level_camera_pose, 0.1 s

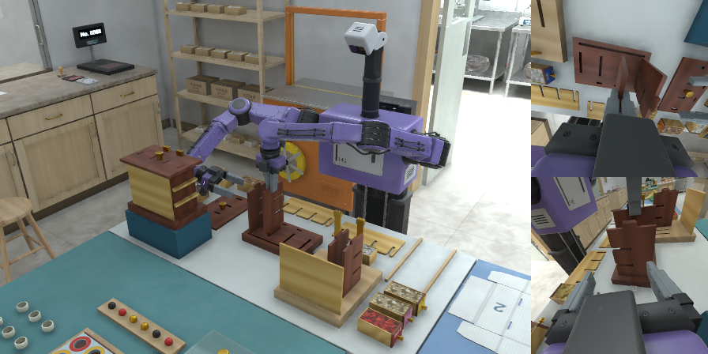R -138 852 1641, 90 25 -35, -36 0 -93, 94. L -3 794 1524, 1 100 1, -79 0 61, 8. Base. Camera 1009, -1 44 90, 100 3 0
R465713660590525465464500407094 L499698631501600501421500561008 B500500500

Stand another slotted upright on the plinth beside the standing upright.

L499702631501600501421500561000
